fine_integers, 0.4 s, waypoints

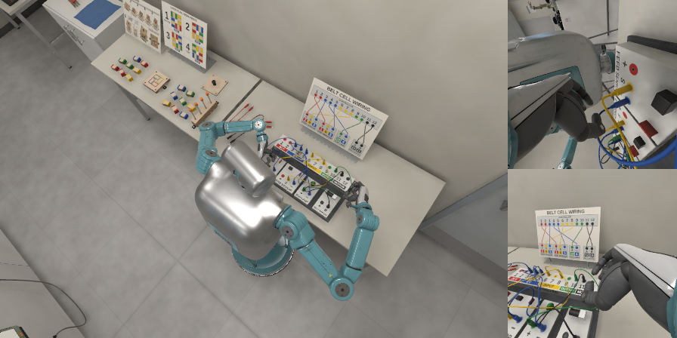R 376 -323 1062, 7 71 -70, 100 -9 0, 9, tips 17 30 106, 18 64 108, 7 44 75. L 314 78 934, 0 -85 -52, 100 0 0, 12, tips 18 -28 107, 17 -67 109, 6 -44 74. Base. Camera -136 -397 2387, 23 34 -91, 62 -77 -13
37606,-32292,106152,-18476,-16847,-7705,869,1738,2993,10631,1766,6369,10769,659,4354,7453,31389,7803,93427,16045,16013,-8981,1186,1792,-2818,10737,1721,-6657,10933,644,-4352,7430,0,0,0

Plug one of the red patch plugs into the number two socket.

37618,-32303,106160,-18470,-16839,-7709,858,1739,2975,10641,1763,6369,10772,657,4359,7469,31398,7790,93397,16042,16016,-8987,6630,1694,993,12391,1515,-10273,12455,569,-4404,7427,0,0,0
